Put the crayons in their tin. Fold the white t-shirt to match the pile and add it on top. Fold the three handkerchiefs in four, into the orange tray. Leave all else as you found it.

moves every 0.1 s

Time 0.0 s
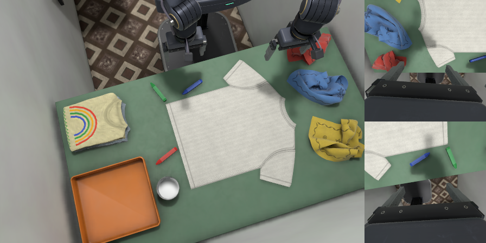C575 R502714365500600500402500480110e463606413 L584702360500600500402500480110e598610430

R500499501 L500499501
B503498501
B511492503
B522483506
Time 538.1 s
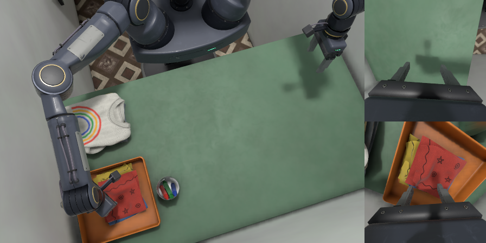C575 R437733246500600500575500434063e416665321 L612708357503598480488521597080e586603427

hold
hold
R501494502500501500517
R501487504500503500500
R503477506500506500500
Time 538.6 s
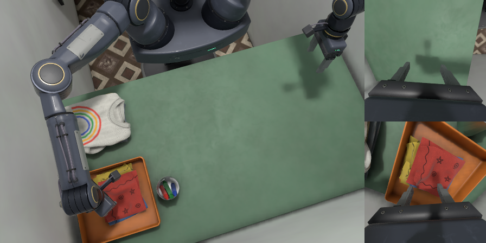C575 R437731247500600500574500433063e415663322 L611708357503598480488521597080e586603427

R505471508500508500500
R508467512499510500500
R511466516499512499500
R516471521499512499500e493480513
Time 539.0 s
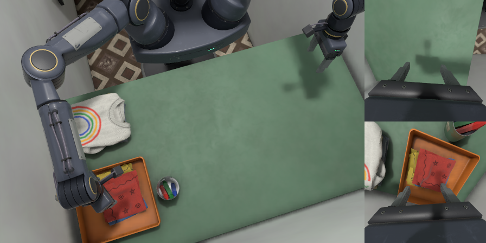C575 R441717252500600499563499422080e414653326 L612708357503598480488521597080e586603427

R522478525499512499500
R525482528499513499500
R527484530498513499500
R528485531498513499500
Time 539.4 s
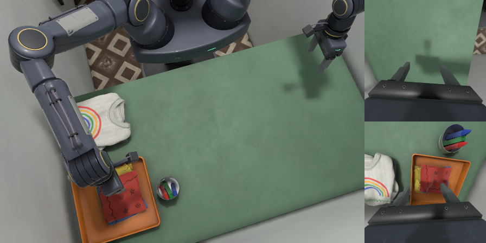C575 R451709263501600496547496412080e411643333 L612708357503598480488520597080e586603427

R528485530498513499500e500480514
R528485530498513498500e501481514
R527486530498513498500e503481513
R528488530498512499500 L500499501
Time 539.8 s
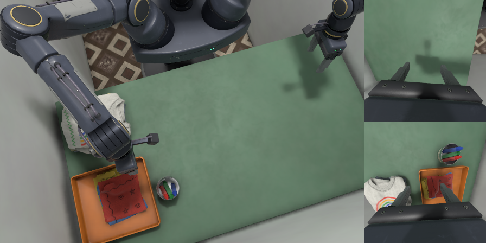C575 R463703277501600492528492404080e411634340 L612708357503598480488520597080e586603427

R530490530499511499500
R530493529499511499500
R531495530499511500500
R532497530499510500500e513490501
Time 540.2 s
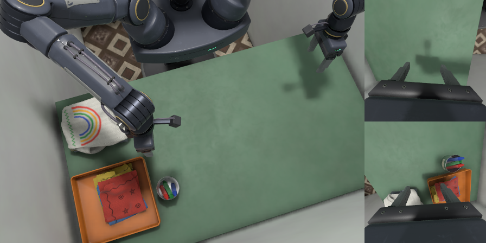C575 R477700290500599490511490401080e416626344 L612708357503598480488521597080e586603427

R532497530499510500500e513492499
R531497529499510499500
R531497529499510499500
R532498530499511500500
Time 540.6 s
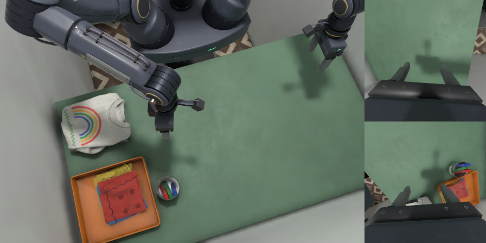C575 R491699302499599488495488401080e423622343 L612708357503598480488521597080e586603427

R532497529499510500500
R529497527499509500500
R525498524500508499500e517499492
R518499517500506499500
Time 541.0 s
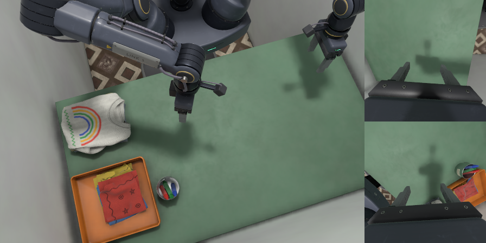C575 R502698313497599487483486402080e432619341 L612708357503598480488521597080e586603427

R510499510500504500500
R504499506
hold
hold
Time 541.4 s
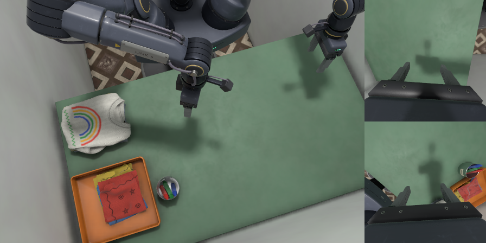C575 R507698317496599487478486403080e435619340 L612708357503598480488521597080e586603427

hold
hold
hold
R499499500
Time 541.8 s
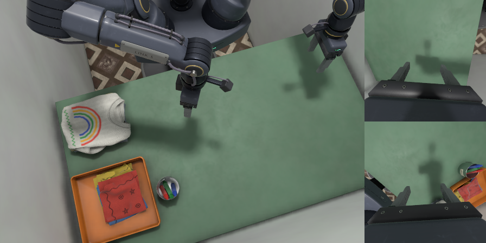C575 R507698317497599487478487403080e434619340 L612708357503598480488521597080e586603427

hold
hold
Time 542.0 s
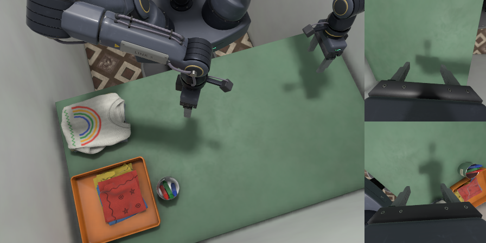C575 R507698317497599487478487403080e434619340 L612708357503598480488521597080e586603427

hold
R499500501
done
